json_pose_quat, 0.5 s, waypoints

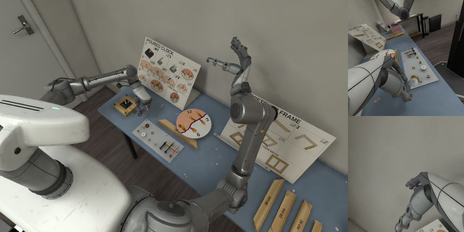R 656 -151 563, 35 92 17, 92 -37 10, 104, tips 9 -10 133, 25 112 135, 7 113 135, -11 113 131. L 567 207 76, -29 2 -96, 9 100 -1, 4, tips 17 -37 122, 19 -64 124, 7 -48 70, -11 -46 62. Base. Camera 65 -276 1004, 50 27 -82, 47 -88 -1
{"right": {"position": [0.656, -0.151, 0.563], "rotation": [0.401, -0.511, -0.392, -0.652], "gripper": 0.104, "thumb": [0.009, -0.010, 0.133], "index": [0.025, 0.112, 0.135], "middle": [0.007, 0.113, 0.135], "ring": [-0.011, 0.113, 0.131]}, "left": {"position": [0.567, 0.207, 0.076], "rotation": [0.149, -0.044, -0.988, -0.001], "gripper": 0.004, "thumb": [0.017, -0.037, 0.122], "index": [0.019, -0.064, 0.124], "middle": [0.007, -0.048, 0.070], "ring": [-0.011, -0.046, 0.062]}, "base": [0.000, 0.000, 0.000]}

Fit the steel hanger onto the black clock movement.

{"left": {"position": [0.616, 0.320, 0.078], "rotation": [0.150, -0.063, -0.987, -0.005], "gripper": 0.000, "thumb": [0.018, -0.043, 0.120], "index": [0.020, -0.059, 0.122], "middle": [0.007, -0.049, 0.068], "ring": [-0.011, -0.047, 0.060]}}
